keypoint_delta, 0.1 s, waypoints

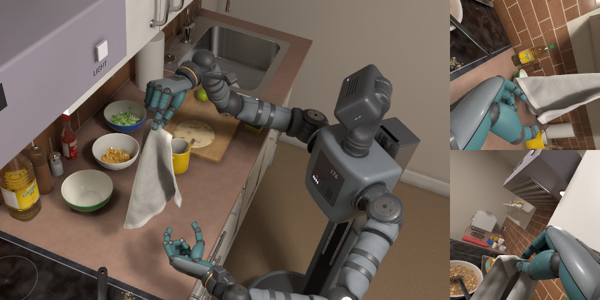R -70 687 809, -28 70 -66, -49 -69 -52, 0, tips 16 39 125, 16 54 126, 6 45 63, -10 43 56, -22 42 50. L 7 936 708, -17 -15 97, 95 -30 12, 32, tips 15 -14 124, 15 -79 125, 6 -43 75, -10 -40 66, -22 -40 60. Camera 1116, 8 68 73, 99 -12 0

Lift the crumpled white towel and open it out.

R500500500502503502498497497t503532485i507467483m500500501r500500500l501499501 L499501499504498501496501500t500500500i500500500m500499499r500500500l500500500
